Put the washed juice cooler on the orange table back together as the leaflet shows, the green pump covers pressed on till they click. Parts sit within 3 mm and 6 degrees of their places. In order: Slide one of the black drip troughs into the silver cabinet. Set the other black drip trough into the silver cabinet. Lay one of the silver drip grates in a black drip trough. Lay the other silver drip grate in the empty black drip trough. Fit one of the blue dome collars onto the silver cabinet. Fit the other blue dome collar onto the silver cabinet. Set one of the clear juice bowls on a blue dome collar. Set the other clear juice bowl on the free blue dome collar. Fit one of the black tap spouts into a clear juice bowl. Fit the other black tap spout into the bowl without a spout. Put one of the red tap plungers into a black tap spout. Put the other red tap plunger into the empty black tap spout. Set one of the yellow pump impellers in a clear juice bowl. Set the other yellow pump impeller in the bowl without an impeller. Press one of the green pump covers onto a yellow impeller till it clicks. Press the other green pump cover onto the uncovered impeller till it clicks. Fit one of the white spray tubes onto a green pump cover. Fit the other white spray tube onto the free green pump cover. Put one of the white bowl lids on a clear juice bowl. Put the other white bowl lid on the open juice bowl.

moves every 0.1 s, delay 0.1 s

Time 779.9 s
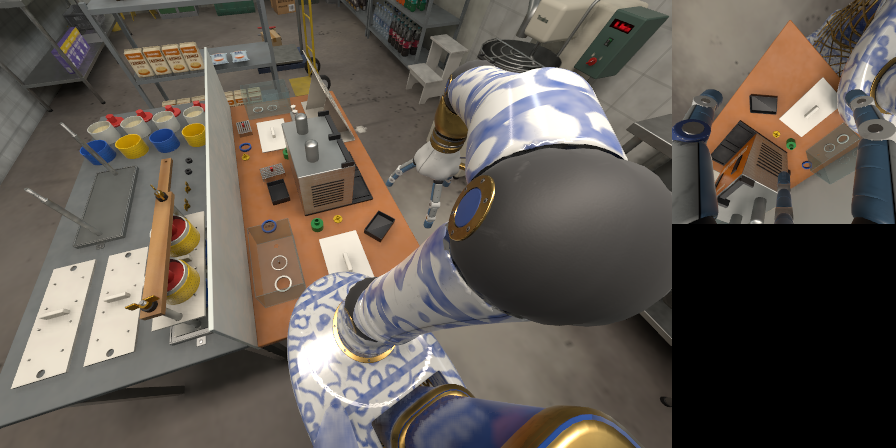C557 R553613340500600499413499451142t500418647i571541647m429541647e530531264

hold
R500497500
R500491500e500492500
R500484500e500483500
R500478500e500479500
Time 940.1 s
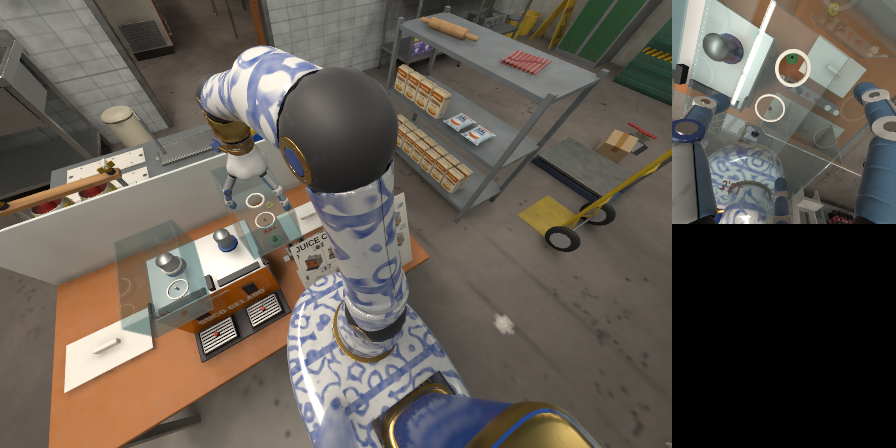C557 R450621346502600501587498550142t500427646i580540642m421540641e501532289

R463499461
R468499466
R476498474
R484498483
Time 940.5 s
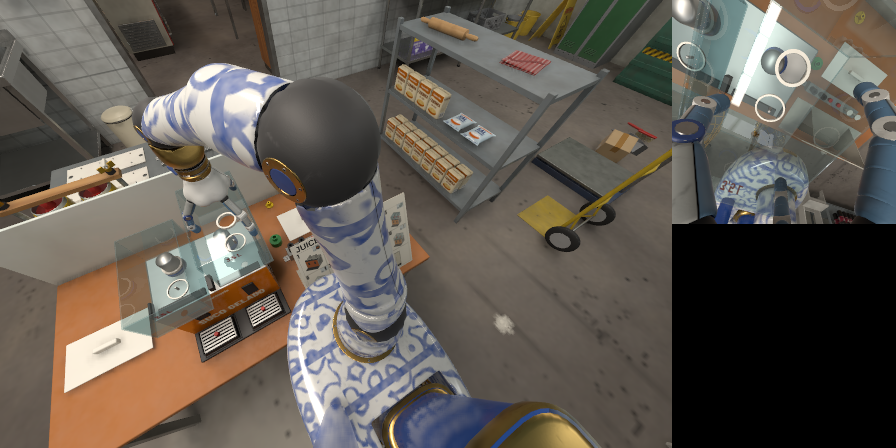C557 R434621330502600501587498550142t500427646i580540642m421540641e497533286

R493499491
hold
hold
R500498501
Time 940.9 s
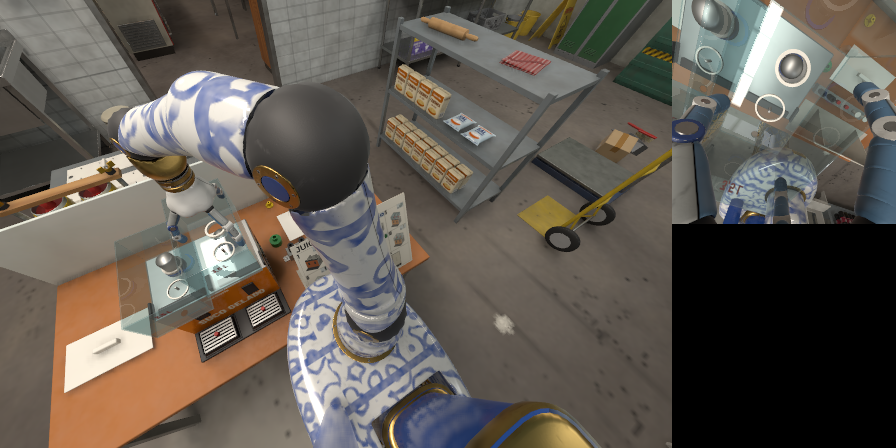C557 R430621325502600500587498550142t500427646i580540642m421540641e496533286

hold
R500502501
R501505501
R501507500
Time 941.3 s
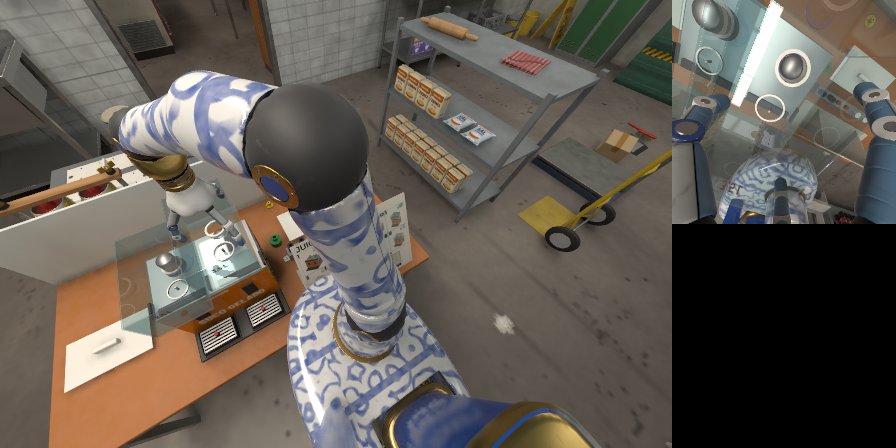C557 R429622325501600500587499550142t500427646i580540642m421540641e495534286

R500507500500500501500
R500506500
R501505500
R501504500
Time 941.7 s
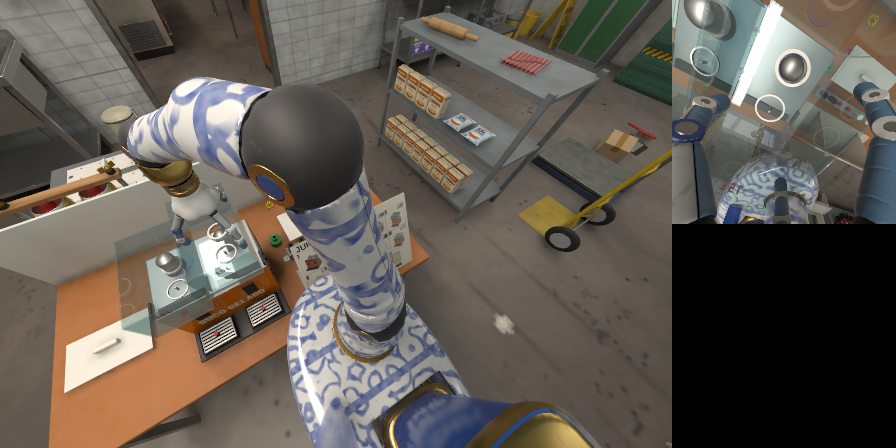C557 R429625325501600500587499550142t500427646i580540642m421540641e495534286

R500504500
R500505500
R500506500
R500509500
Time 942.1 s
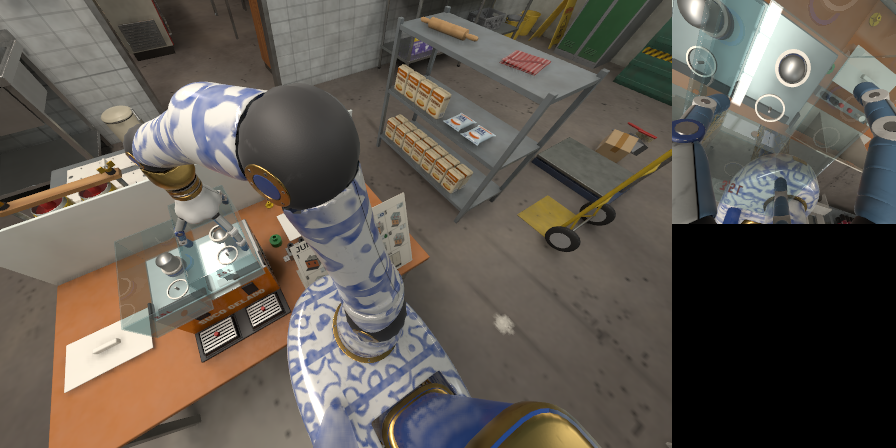C557 R429628325501600500587499550142t500427646i580540642m421540641e494534287

R500511500
R500513500
R501512500
R501509500
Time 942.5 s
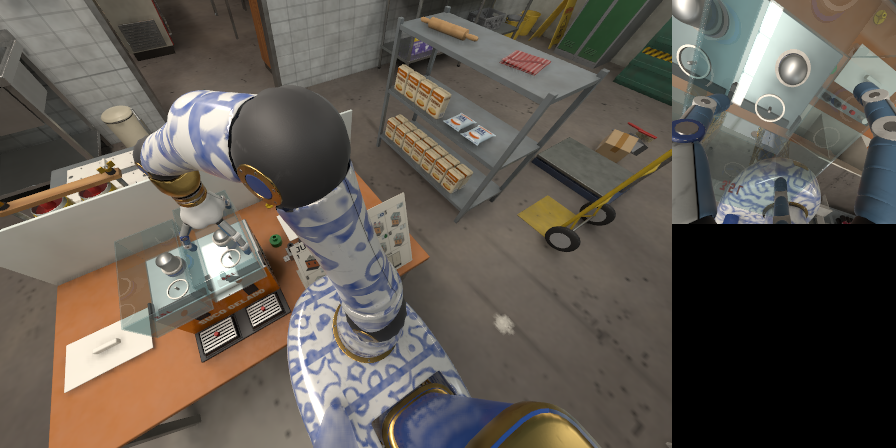C557 R430634325501600500587499550142t500427646i580540642m421540641e492535288

R500506500
R500505500
R500504500
R500504500
